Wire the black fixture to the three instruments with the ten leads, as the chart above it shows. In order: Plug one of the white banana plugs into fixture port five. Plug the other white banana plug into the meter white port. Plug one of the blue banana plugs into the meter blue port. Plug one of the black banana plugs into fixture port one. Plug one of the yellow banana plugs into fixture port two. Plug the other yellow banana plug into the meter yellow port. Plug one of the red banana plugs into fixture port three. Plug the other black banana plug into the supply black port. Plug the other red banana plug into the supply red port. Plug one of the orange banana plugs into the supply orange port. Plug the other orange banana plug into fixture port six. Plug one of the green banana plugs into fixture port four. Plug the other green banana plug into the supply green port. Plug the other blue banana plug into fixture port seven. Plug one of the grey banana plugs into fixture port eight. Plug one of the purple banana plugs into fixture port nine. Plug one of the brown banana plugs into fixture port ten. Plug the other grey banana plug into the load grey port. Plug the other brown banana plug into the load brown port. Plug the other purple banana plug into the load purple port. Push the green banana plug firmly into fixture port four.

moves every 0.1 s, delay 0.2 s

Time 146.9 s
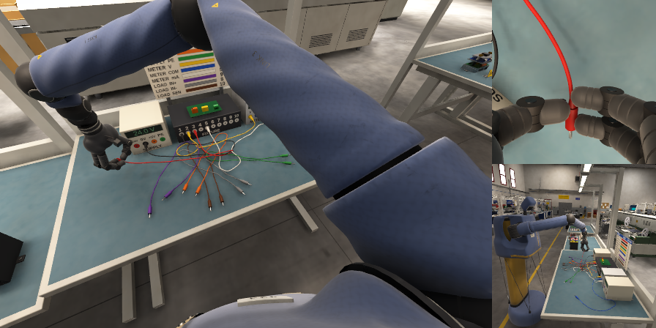C548 R375640383500599513450511414002t500484660i515506661m485512661e478521366 E485548

R509502508504518497500e488502492
R509501507504518497500e485497489
R507500507503518497500e483498488
R506502508503518497500e484509491
R506503509503518496500e484519493
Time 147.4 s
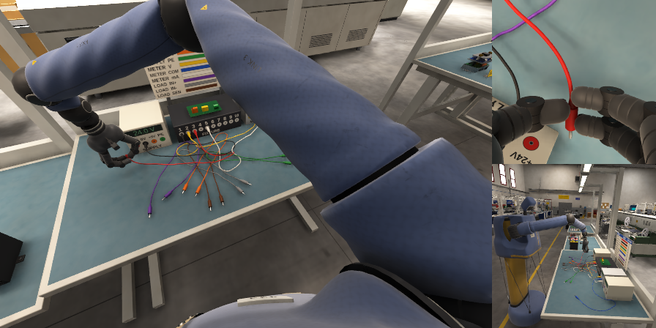C548 R379641387509598517427518434002t500484660i515506661m485512661e473520363 E485548

R505504509503518496500
R503505510503516497500
R502508511502512497500
R501508512501507498500
R499507510
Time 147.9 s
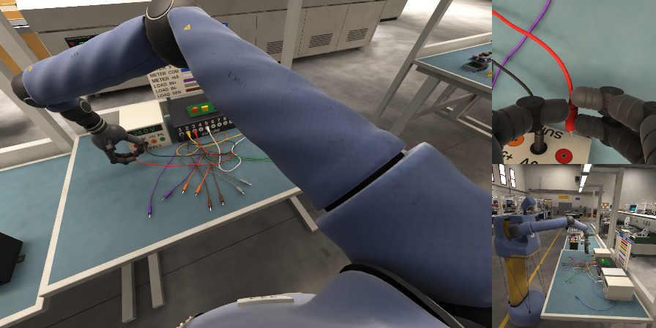C548 R381644393520597516412525459002t500484660i515506661m485512661e465528359 E485548

R499505507e496515499
hold
hold
hold
R500499499
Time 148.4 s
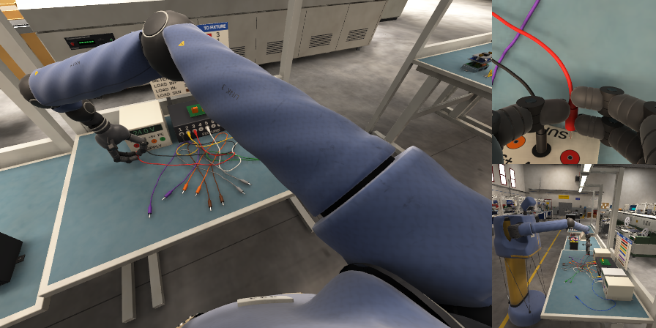C548 R381647397521596516412526461002t500484660i515506661m485512661e464532358 E485548

hold
hold
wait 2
R502499499
hold
R502499499
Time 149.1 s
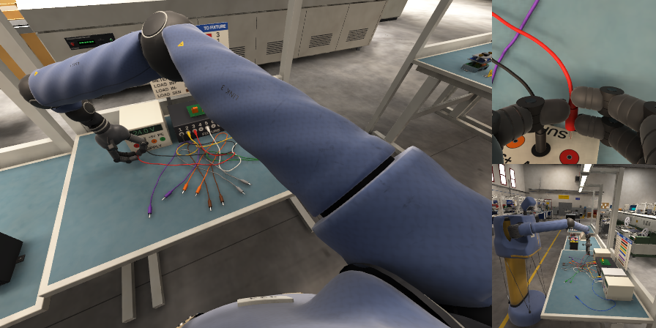C548 R380647397521596516412526461002t500484660i515506661m485512661e463532358 E485548

hold
hold
R498499503505500502500e501497500
R495500507508500504500
R495499509506500503500
